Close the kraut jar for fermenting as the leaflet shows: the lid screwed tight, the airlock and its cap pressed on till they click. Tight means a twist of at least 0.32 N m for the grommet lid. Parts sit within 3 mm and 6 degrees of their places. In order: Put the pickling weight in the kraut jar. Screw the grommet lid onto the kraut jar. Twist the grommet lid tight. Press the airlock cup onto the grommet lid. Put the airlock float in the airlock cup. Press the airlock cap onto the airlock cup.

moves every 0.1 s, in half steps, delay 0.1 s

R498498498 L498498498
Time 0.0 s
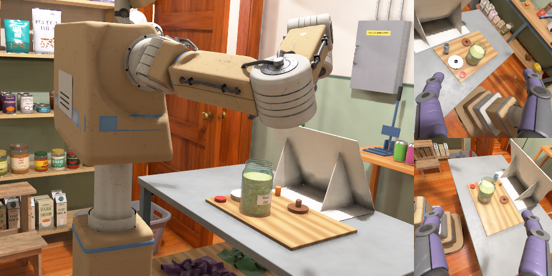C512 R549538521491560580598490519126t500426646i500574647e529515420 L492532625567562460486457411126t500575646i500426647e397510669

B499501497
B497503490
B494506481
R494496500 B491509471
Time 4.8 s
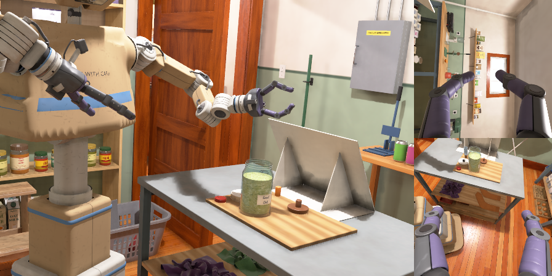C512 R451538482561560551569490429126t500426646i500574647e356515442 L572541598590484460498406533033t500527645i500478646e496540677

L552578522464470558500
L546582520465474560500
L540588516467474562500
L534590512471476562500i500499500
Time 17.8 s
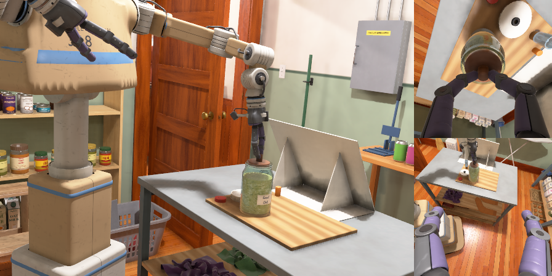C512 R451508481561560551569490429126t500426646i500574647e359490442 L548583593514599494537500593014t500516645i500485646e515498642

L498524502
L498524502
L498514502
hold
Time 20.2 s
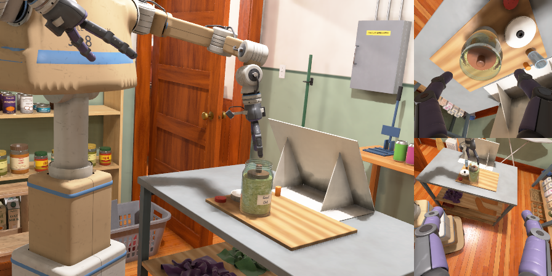C512 R451508481561560551570490429126t500426646i500574647e359490442 L546578597524597491485513598109t500563646i500438647e512497654

L480486540466414486500
L480490540462412486500
L480490540458414488500
L480492540456418490500
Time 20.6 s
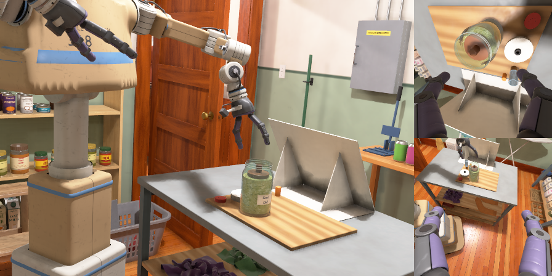C512 R451508482561560551570490429126t500426646i500574647e359490442 L543575605541590487434539564112t500565646i500436647e506499668

L478494542452418490500
L478494544450418490500
L478496542450422492500
L484498532462442496500
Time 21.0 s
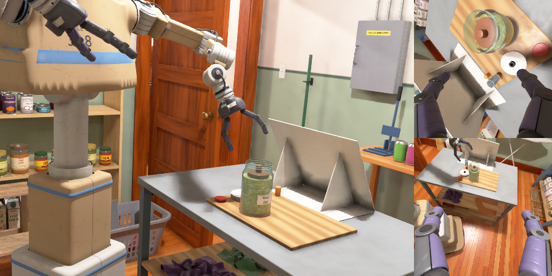C512 R451508482561560551570490429126t500426646i500574647e359490442 L539574614556582486418557500112t500565646i500436647e499500678

L490498520474462498500
L494498514480472500500
L492500514482476500500
L492498514484476500500
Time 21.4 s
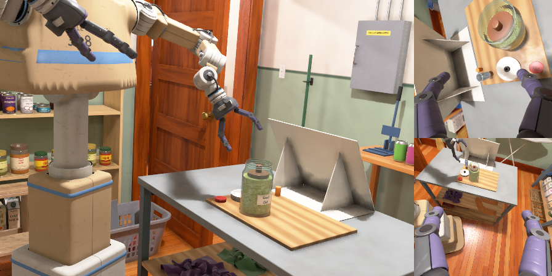C512 R451508482561560551570490429126t500426646i500574647e359490442 L537574618561578487423554466112t500565646i500436647e496499682

L490498514482476500500e480512514
L492500512482474500500e468538522
L492504516480472500500e454548524
L492506518480472500500e450548522
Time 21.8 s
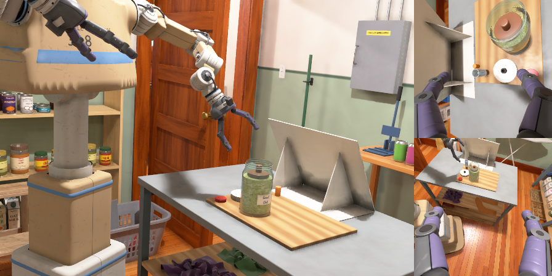C512 R451508482561560551570490429126t500426646i500574647e359490442 L536574620563577489431548446112t500565646i500436647e490505686

L494504518480472500500e452542520
L494504516478470502500e454538516
L494506516476466502500e450542512
L494516518462448506500e420574503
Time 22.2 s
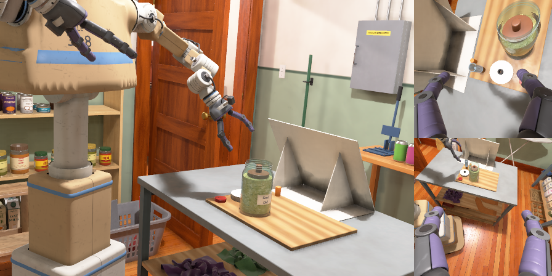C512 R451508482561560551570490429126t500426646i500574647e359490442 L535576624564576490444537426112t500565646i500436647e480513690

L494528522448430510500e382610485
L498534520446424514500e364640443
L502534514450426516500e375642395
L508532504452428518500e401628349
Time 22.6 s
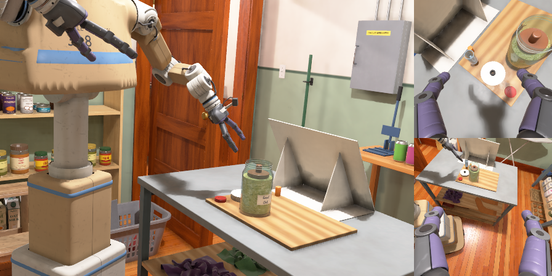C512 R451508482561560551570490429126t500426646i500574647e359490442 L534582628562578493479508402112t500565646i500436647e461531685

L510534496452426520500e432602321
L510534490456426522500e466568320
L510532486456424526500e493538342
L512530486460422528500e517512394
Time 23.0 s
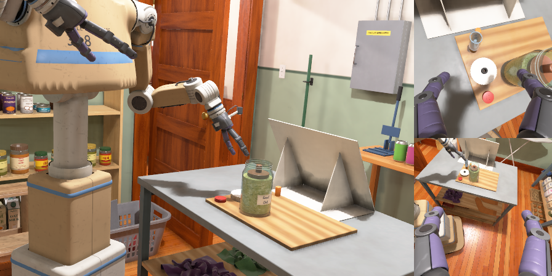C512 R451509481561560551569490429126t500426646i500574647e360491442 L536592628550586496540472413112t500565646i500436647e445555642

L514530488464420530500e534500444
L516536488476428534500e556496478
L522544486486442540500e580490491
L526552484496464544500
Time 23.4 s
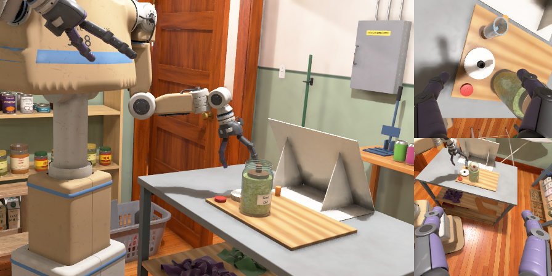C512 R451509481561560551569490429126t500426646i500574647e359491442 L537601625530595497584472454112t500565646i500436647e455554632

L526558482502484544500
L522554486504496534500
L514540490504500520500
L506524494502500508500e536484486
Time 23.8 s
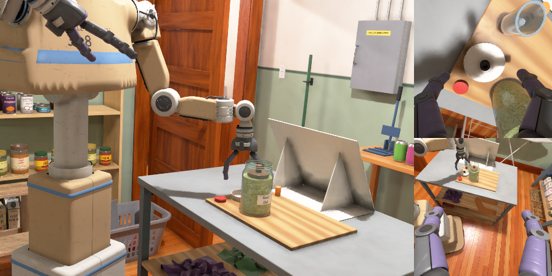C512 R451509481561560551569490429126t500426646i500574647e359490442 L542614622503600499593497464112t500565646i500436647e473548630

L502508498500500502500
hold
hold
hold
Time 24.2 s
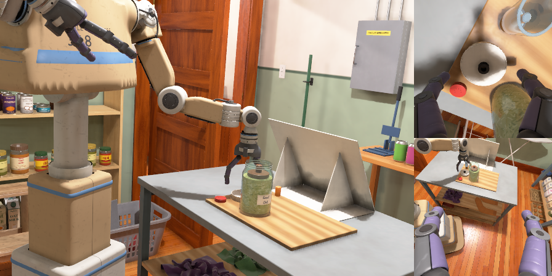C512 R451508481561560551569490429126t500426646i500574647e359490442 L542616621500600499593500465112t500565646i500436647e475548629

hold
hold
L500498502
hold
L500498502
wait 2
L498512502t500497500i500502500
L498526504t500493501i500507501
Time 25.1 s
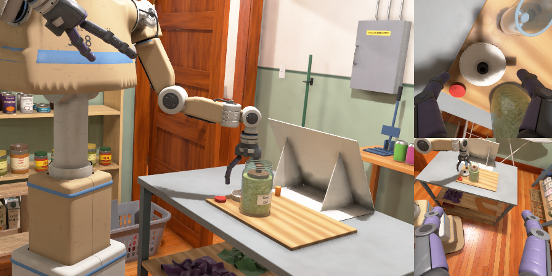C512 R451508481561560551569490429126t500426646i500574647e359490442 L543616621500600500593500464112t500565646i500436647e475547629

L500530504t500498500i500501500
L500528504502500500500i500501500e514492488
L498526502i500498500e514490486
L498522502e512492488
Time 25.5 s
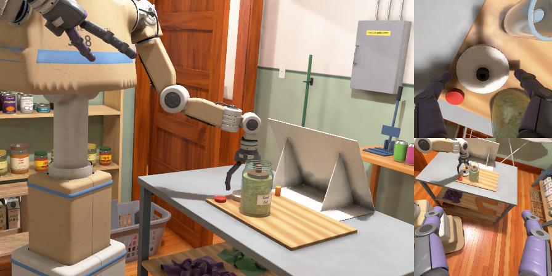C512 R451508481561560551569490429126t500426646i500574647e359490442 L543623622500600500593500464106t500562646i500439647e478546627

L498514502i500499500
hold
hold
hold
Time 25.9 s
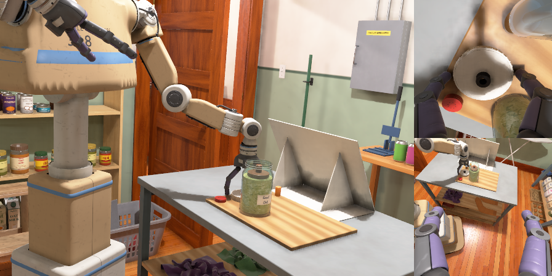C512 R451508481561560551569490429126t500426646i500574647e359490442 L543626622500600501593500464108t500562646i500438647e478546626

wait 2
Lt500488500i500511500
hold
Lt500489500i500511500
Lt500495500i500504500
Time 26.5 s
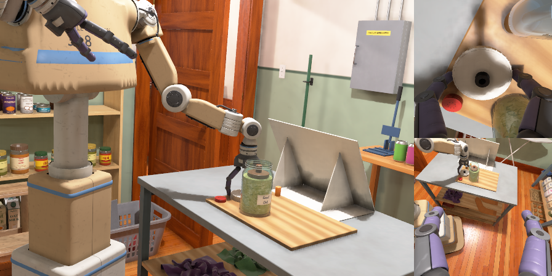C512 R451508481561560551569490429126t500426646i500574647e359490442 L543626622500600501593500464091t500553646i500446647e478546626

Lt500494501i500520500
Lt500479500i500541495
Lt500465496i500558486
Lt500463495i500553486
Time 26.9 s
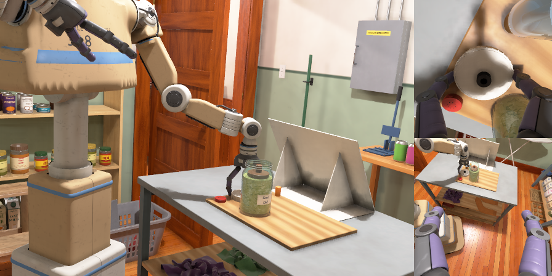C512 R451508481561560551569490429126t500426646i500574647e359490442 L543626622500600500593500464087t500554646i500451647e478546626

L498488502t500457492i500555483
L498468504500502500500
L498444506500504500500
L498424508500506500500t500460493
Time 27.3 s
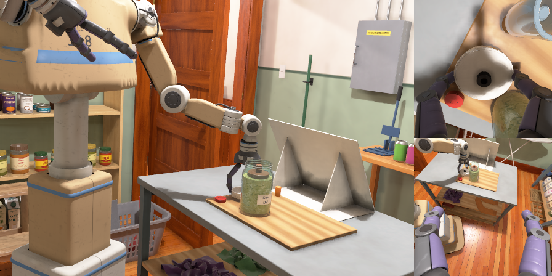C512 R451508481561560551570490429126t500426646i500574647e359490442 L543620622501600501593500463086t500553646i500450647e476547627

L496410510500508502500
L496400514500510502500
L496396514500510502500
L498396514500510500500
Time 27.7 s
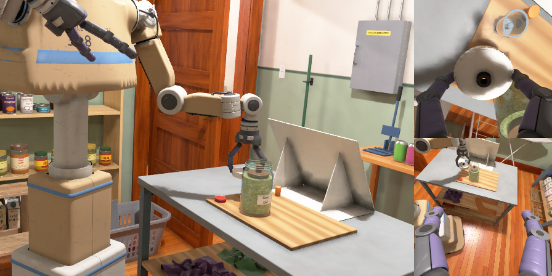C512 R451508481561560551570490429126t500426646i500574647e359490442 L542600624501600501590499457086t500553646i500450647e475548633

L498394504498510492500
L498396492498510482500e498500512
L502412468498510480500
L511438436496510486500
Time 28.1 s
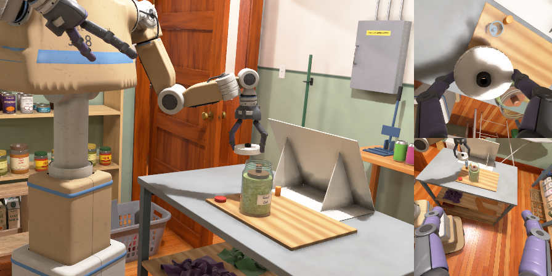C512 R451508482561560551570490429126t500426646i500574647e359490442 L542580622512599500587489451086t500553646i500450647e475548636

L517470414498510500500
L521498404500510514500
L521514412504510520500
L517518422504508518500
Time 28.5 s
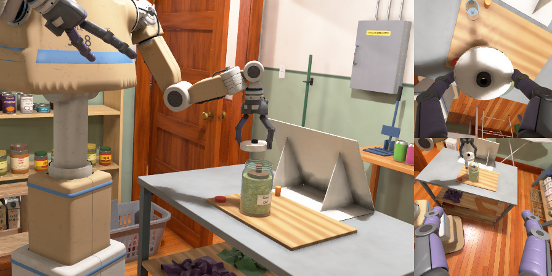C512 R451509481561560551569490429126t500426646i500574647e359490442 L546578605507600499584493446086t500553646i500450647e481544629

L510518442502506510500
L506520460500504504500
L502516482
hold
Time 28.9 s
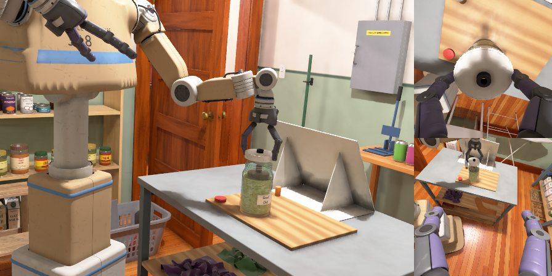C512 R451509481561560551569490429126t500426646i500574647e359490442 L548582593500600502582501442086t500553646i500450647e488538620

hold
hold
hold
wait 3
L496502504498500500500
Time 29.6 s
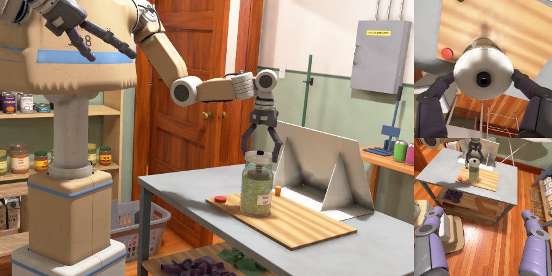C512 R451508481561560551569490429126t500426646i500574647e359490442 L549583593500600501582500442086t500553646i500450647e487538619

L496504506
L496508504498500500500
L498510504
L498512502
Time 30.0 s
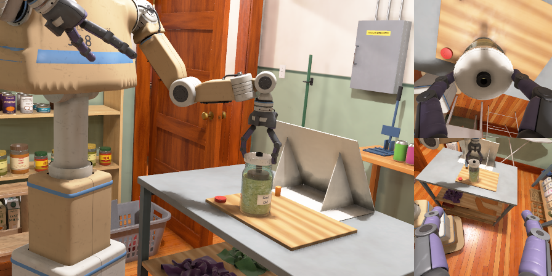C512 R451508481561560551569490429126t500426646i500574647e359490442 L548585593500600500582500442086t500553646i500450647e487539619

L498514502
L498510502
hold
hold
hold
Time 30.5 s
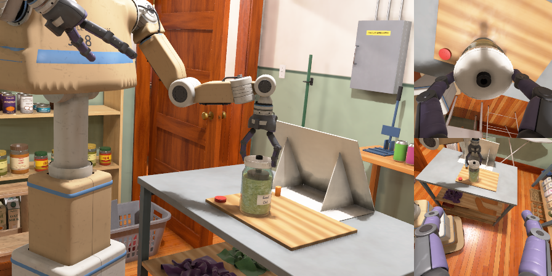C512 R451508481561560551569490429126t500426646i500574647e359490442 L548587593501600500582499442086t500553646i500450647e486539619

L498510504
L498516504500506500500
L496518504500534500500
L496518504500566502500i500558482
L498516504500590502500
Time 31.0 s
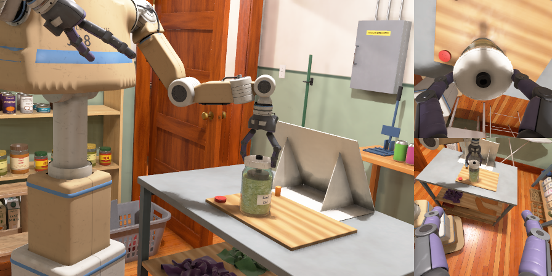C512 R450508481562560551569490429126t500426646i500574647e359490442 L548587593501600500571499430086t500552646i500450646e486539618

L498516504500602502500
L496516504500608500500
L496516504500610500500
L498516504500610502500
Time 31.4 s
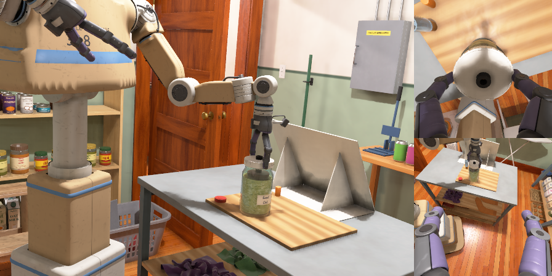C512 R451509481561560551569490429126t500426646i500574647e360491442 L548587593501600499516499401086t500552646i500450646e486539618

L498516504500608502500
L496516504500610502500t500461494i500556483
L496516502500610500500t500463495i500554485
L496516502500610500500
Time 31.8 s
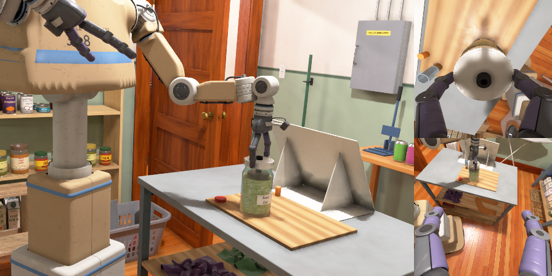C512 R451509481561560551569490429126t500426646i500574647e360491442 L549588593500600499433499425086t500553646i500450646e487538616

L496516502500610500500e516488498
L496516502502612502500
L496516502500610502500
L494516504500610500500
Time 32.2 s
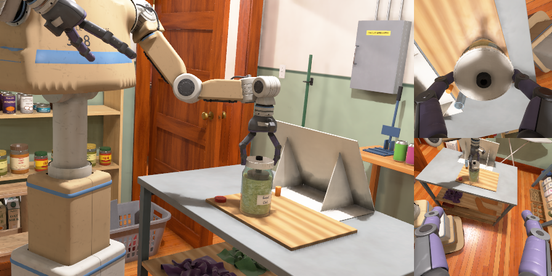C512 R451509481561560551569490429126t500426646i500574647e360491442 L549588593500600500401500485086t500553646i500450646e490536616

L494516504500610500500t500463495i500552486
L494516504500610500500t500464495
L494516504500610500500t500465496i500551487
L494516504500612500500i500550488
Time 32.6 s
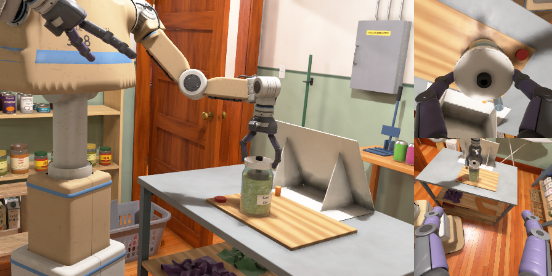C512 R451509481561560551569490429126t500426646i500574647e360491442 L549588593500600500419500559086t500553645i500451646e493532616

L494516506500612502500e508496512
L494516506498612502500e498504508
L494516506498610502500e494510506
L494516506500610500500t500466496i500548488e496508508
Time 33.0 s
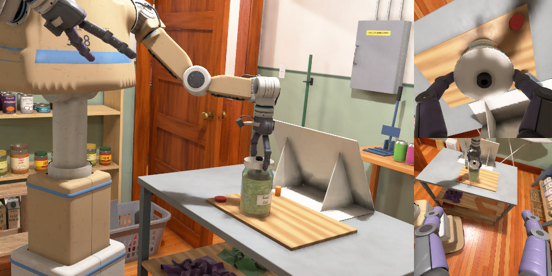C512 R451509481561560551569490429126t500426646i500574647e360491442 L548588592500600500496500600086t500553645i500451646e496530617

L494516506500610500500e494508508
L494516506498612500500e492510506
L494516506498610502500e494508506
L496514506500610502500e496508506
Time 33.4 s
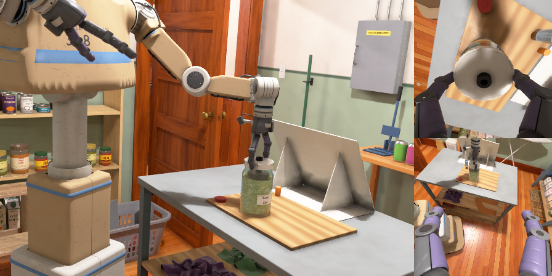C512 R451509481561560551570490429126t500426646i500574647e360491442 L548588593501600500568499573086t500553645i500450646e495531617

L496514506500606500500e496508508
L494514506500588500500e496506508
L494514506500568502500e498504508
L496514506500540502500
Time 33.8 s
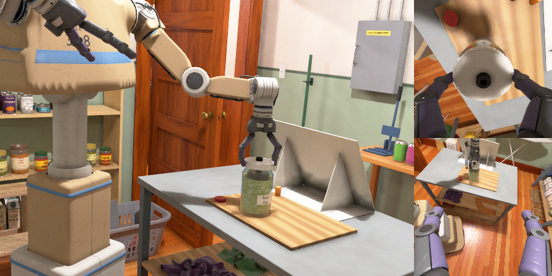C512 R451508481561560551569490429126t500426646i500574647e360490442 L548589593501600500599499514086t500552645i500450646e495531617

hold
L494514504
hold
L494512504t500475498i500539494
L496504504500502502500t500491500i500514500
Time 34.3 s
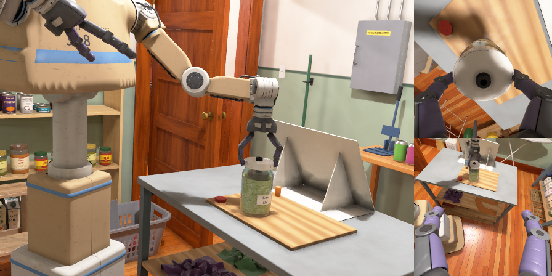C512 R451508481561560551569490429126t500426646i500574647e360491442 L548589593501600500600499503086t500552645i500449646e495531617

L496496504t500501500i500499500
L498496504t500503500i500497500
L496496504500494500500t500505500i500495500e494506496
L496492504500466500500t500512500i500489501e486512494
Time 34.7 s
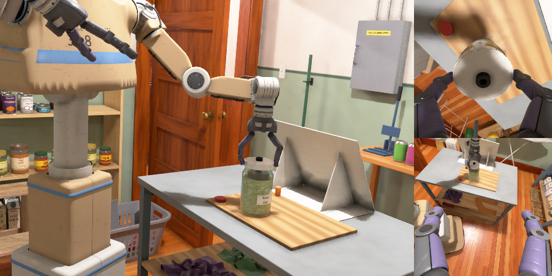C512 R451509481561560551569490429126t500426646i500574647e359490442 L549588593500600500600500502091t500554645i500447646e495531616

L496490502500436500500t500509501i500489501
L496490502500412500500t500505501i500494501
L496496504500398500500t500499500i500501500
L498498504500394500500t500498500i500503500
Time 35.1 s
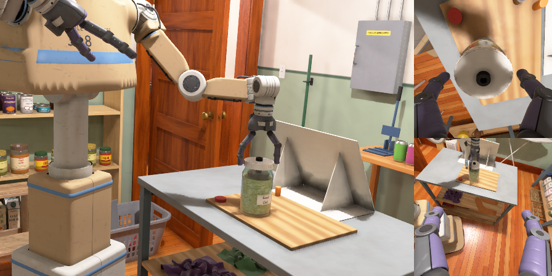C512 R451508481561560551569490429126t500426646i500574647e359490442 L548587593500600500591500542112t500564646i500435647e491534614

L500498502500392500500
L500498502500392500500
L498498504500394500500
L498498504500392500500
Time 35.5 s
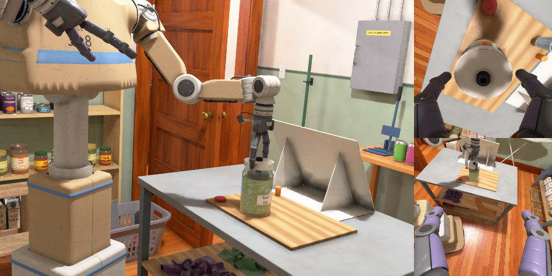C512 R451508481561560551569490429126t500426646i500574647e359490442 L548587593499600500534500594107t500562646i500438647e488537615

L498498502502392500500
L498498502502392500500
L500498504500396500500
L500498504500414498500
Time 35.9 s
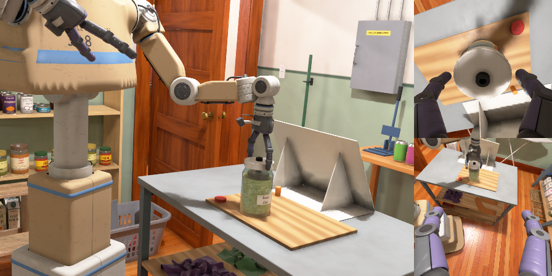C512 R451508481561560551570490429126t500426646i500574647e359490442 L548587593499600501457499590107t500562646i500439647e486539616

L498498504500436498500
L498498502500462500500
hold
hold
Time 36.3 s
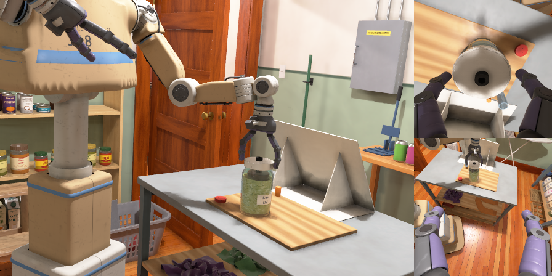C512 R451508481561560551570490429126t500426646i500574647e359490442 L548587593499600500419499559107t500562646i500439647e486539617

hold
Lt500489500i500512500
hold
Lt500490500i500512500
